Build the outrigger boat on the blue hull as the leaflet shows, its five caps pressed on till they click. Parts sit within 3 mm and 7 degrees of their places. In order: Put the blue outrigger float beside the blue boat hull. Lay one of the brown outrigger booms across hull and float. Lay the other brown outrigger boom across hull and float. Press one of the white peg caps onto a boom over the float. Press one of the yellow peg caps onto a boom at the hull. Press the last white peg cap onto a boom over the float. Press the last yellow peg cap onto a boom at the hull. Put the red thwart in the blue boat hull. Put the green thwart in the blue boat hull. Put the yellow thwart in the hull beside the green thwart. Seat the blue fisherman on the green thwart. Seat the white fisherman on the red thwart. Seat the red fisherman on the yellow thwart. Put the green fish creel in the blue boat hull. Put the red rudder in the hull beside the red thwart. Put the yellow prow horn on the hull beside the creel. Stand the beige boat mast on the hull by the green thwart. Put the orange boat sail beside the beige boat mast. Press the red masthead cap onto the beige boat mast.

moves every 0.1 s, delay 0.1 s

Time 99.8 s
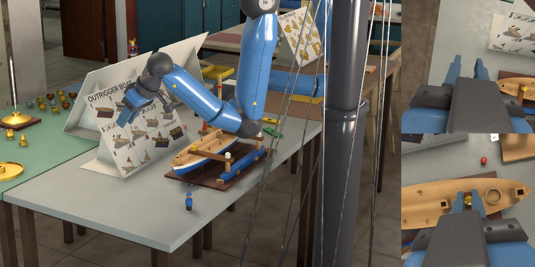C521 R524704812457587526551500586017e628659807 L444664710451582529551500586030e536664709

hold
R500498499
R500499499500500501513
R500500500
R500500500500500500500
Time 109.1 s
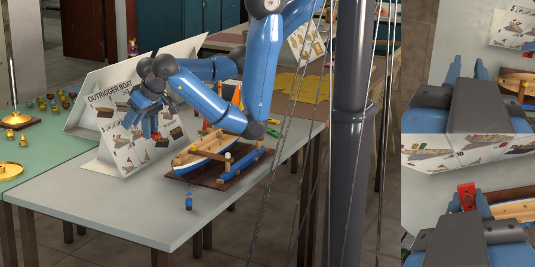C521 R464697767501600500551500586031e543635783 L453665705451582529551500586030e546663703

B445501500
B447501499
B454501499
B465500500
B480500500
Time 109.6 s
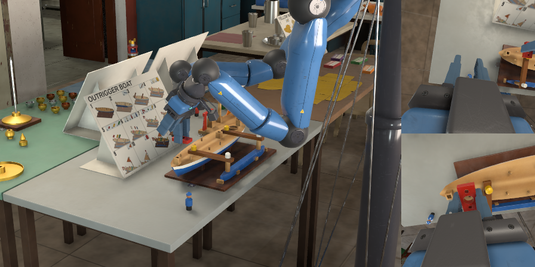C521 R489695752500600501551500586031e566635769 L478663690450582529551500586030e569663689

hold
hold
hold
hold
hold
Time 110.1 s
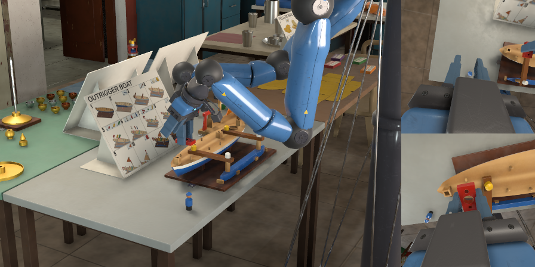C521 R489696752501600500551500586031e567635768 L478664690451582529552501586030e570663688

hold
hold
hold
hold
hold
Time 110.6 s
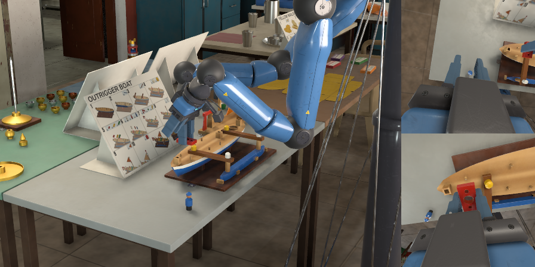C521 R490696752500600500551500586031e568635768 L479664690451582529552501586030e570663688

R500508499
R500515499
R500516499
R499514500
R499509500
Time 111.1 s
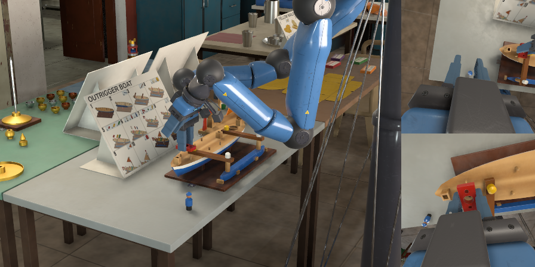C521 R489703751500600500551499586031e566633768 L479664690451582529552501586030e570663688

hold
hold
hold
hold
hold
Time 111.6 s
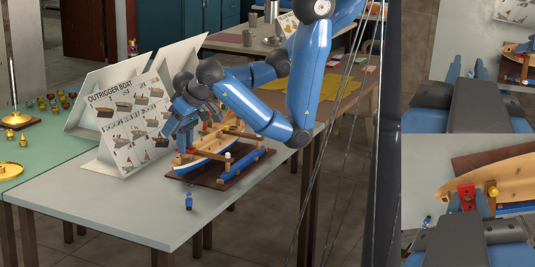C521 R489703751500600500551500586031e566633768 L479664690451582529552500586030e570663688

hold
R500499499
hold
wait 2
R501505501
R501509502
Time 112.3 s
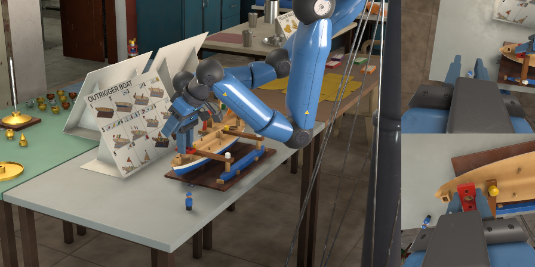C521 R489703751500600500551500586031e566633768 L479664690451582529552500586030e570663688

R501509501
R500508500499501501500
R500509500
R501508500500500500500
R501505500
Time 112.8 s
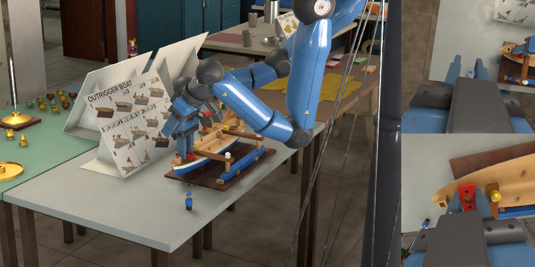C521 R489709751499600499552501585031e566633768 L479664690451582529552500586030e570663688

hold
R500500500
hold
R500500500500500500510
hold
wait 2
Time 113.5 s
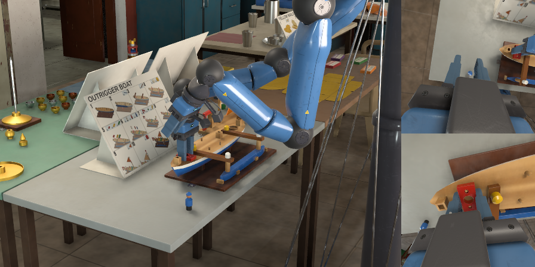C521 R489710751500600500552500586033e566633768 L479664690451582529552500586030e570663688

hold
hold
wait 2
R500489501500500500507
R502477503500501500500
R510472512500502500500
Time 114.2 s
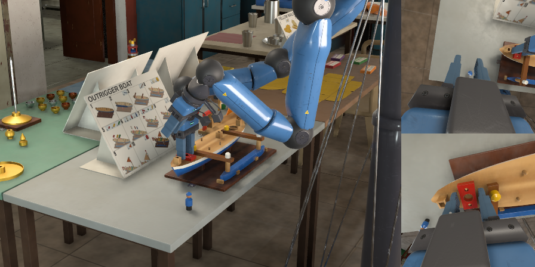C521 R489705752500600500552500585041e567635769 L479664690451582529552500586030e570663688

R519472523500504500500
R526479533500505500500
R531488539500505499500
R533495541500506499500
R532499541500506500500
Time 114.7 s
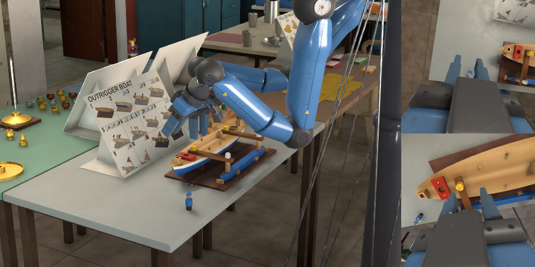C521 R504695769499600499560501580048e583649778 L479664690451582529552500586030e570663688

R533501541501506499500
R533500541501506499500
R533500542500507500500
R533500542500507501500
R532501542501507502500
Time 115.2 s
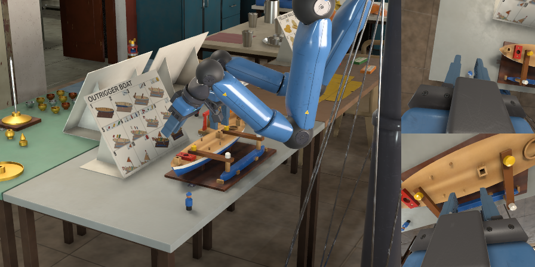C521 R522695792498600499569502572048e600658786 L479664690451582529552500586030e570663688

R532501542501507502500
R532502542501506502500
R532503541501506501500
R532506541501507499500
R532508541500507498500
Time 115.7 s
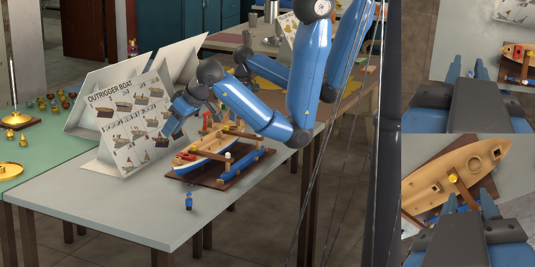C521 R540697815495600501578503563048e615662789 L479664690451582529552500586030e570663688

R532512540500507497500
R532514539500506496500
R531517539500506497500
R530519538500506499493
R530521537500506499500
